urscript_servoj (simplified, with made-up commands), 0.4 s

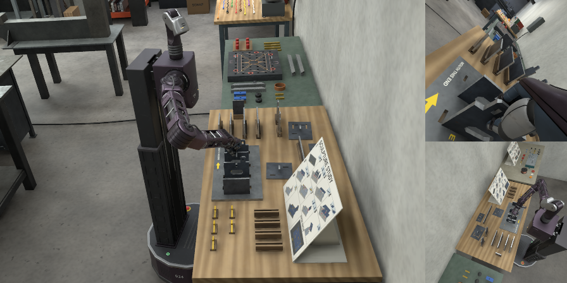R joints 80 69 -121 128 86 -20 -46, 314 -127 91, 12 12 -98, 1 99 13, 0, tips 10 33 104, 21 43 105, 5 46 106, -8 33 51, -17 32 46. Torso joints 771. Base. Camera 691 -1696 1246, -24 80 -56, 97 24 -7
servoj([1.3876, 1.2024, -2.1150, 2.2368, 1.5096, -0.3474, -0.7953])
rq_move(255)
set_thumb([0.010, 0.033, 0.104])
set_index([0.021, 0.043, 0.105])
set_middle([0.005, 0.046, 0.106])
set_ring([-0.008, 0.033, 0.051])
set_little([-0.017, 0.032, 0.046])
set_torso([0.771])
set_base([0.000, 0.000, 0.0000])

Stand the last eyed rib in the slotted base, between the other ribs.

servoj([1.3888, 1.2075, -2.1148, 2.2387, 1.5151, -0.3488, -0.8035])
rq_move(233)
set_thumb([0.010, 0.028, 0.104])
set_index([0.022, 0.047, 0.106])
set_middle([0.005, 0.051, 0.106])
set_little([-0.016, 0.032, 0.046])
